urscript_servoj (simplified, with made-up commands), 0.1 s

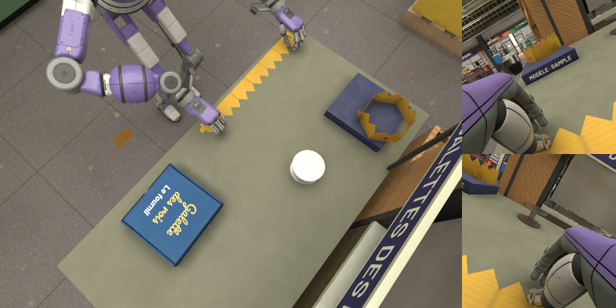R joints 85 62 -81 112 8 -46 86, 579 -219 19, 36 12 -93, 93 -3 36, 13, tips 15 33 124, 21 60 125, 4 61 126, -13 61 122. L joints 47 45 -31 114 11 -55 53, 574 209 19, 37 -12 -92, -93 -7 -36, 12, tips 15 -34 124, 21 -60 126, 4 -60 125, -12 -61 121. Torso joints 390. Base. Camera 905 -533 1018, -21 24 -95, 76 65 0
right: servoj([1.4919, 1.0828, -1.4170, 1.9528, 0.1466, -0.7972, 1.4979])
right: rq_move(222)
right: set_thumb([0.015, 0.033, 0.124])
right: set_index([0.021, 0.060, 0.125])
right: set_middle([0.004, 0.061, 0.126])
right: set_ring([-0.013, 0.061, 0.122])
left: servoj([0.8262, 0.7820, -0.5330, 1.9860, 0.1955, -0.9556, 0.9250])
left: rq_move(224)
left: set_thumb([0.015, -0.034, 0.124])
left: set_index([0.021, -0.060, 0.126])
left: set_middle([0.004, -0.060, 0.125])
left: set_ring([-0.012, -0.061, 0.121])
set_torso([0.390])
set_base([0.000, 0.000, 0.0000])

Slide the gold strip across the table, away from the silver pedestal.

right: servoj([1.4740, 1.1328, -1.4423, 2.0476, 0.0949, -0.8454, 1.5655])
right: rq_move(208)
right: set_thumb([0.014, 0.027, 0.125])
left: servoj([0.7727, 0.8238, -0.5186, 2.0500, 0.2025, -0.9588, 0.9402])
left: rq_move(209)
left: set_thumb([0.014, -0.029, 0.125])
left: set_middle([0.004, -0.061, 0.125])
